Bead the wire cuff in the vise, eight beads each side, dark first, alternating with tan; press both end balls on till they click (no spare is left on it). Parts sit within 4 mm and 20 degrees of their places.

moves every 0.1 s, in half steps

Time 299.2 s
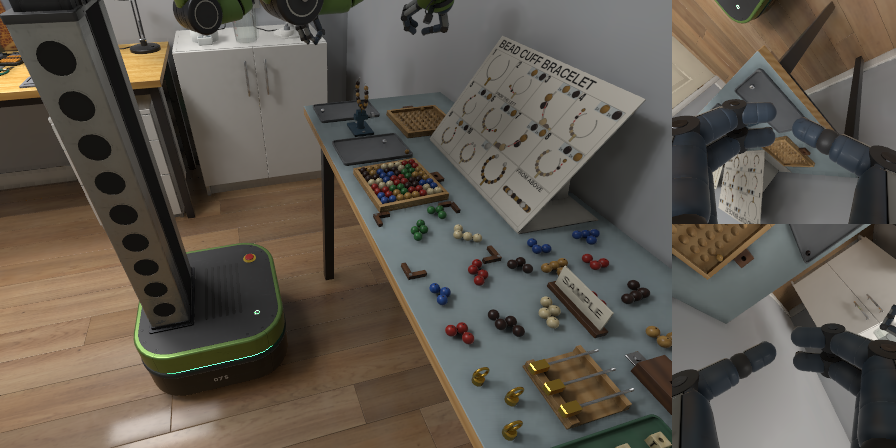C539 R558562541482582554405472511012t500485629i512514631m488514630e478528465 L481584592513587452552535578013t500515630i512485631m488486631e405553547

R566464547480498486500
R552474538484498487500
R542478528489498489500
R528486520492498492500
R518488513
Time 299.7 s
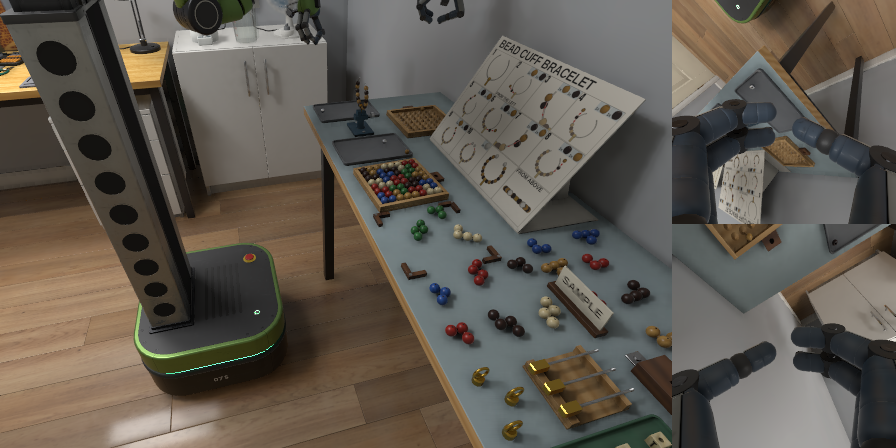C539 R568558548488588545403480512012t500485629i512514631m488514630e487514474 L481584592513587452552535578013t500515630i512485631m488486631e405553547

R508494506
hold
hold
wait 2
R499504496 L499504499
R499512496e501510501 L499512499e503514503
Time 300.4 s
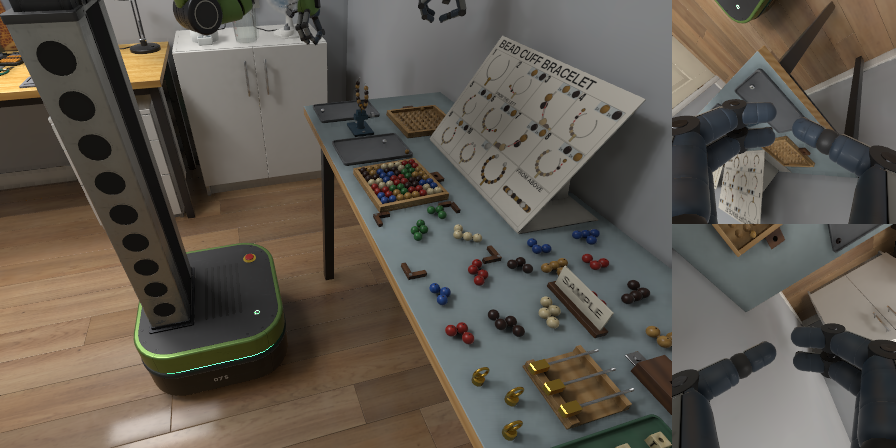C539 R569558549488589545402481512012t500485629i512514631m488514630e488511476 L481584592513587452552535578013t500515630i512485631m488486631e405553547

R499526496e503524503 L499526499e503528503
R497540497e503540503 L499538496e503544503
R499550499e503548503 L500550497e501552501
R499562499e501552501 L500562497e500556500
R497566497e501554501 L499568499e500556500
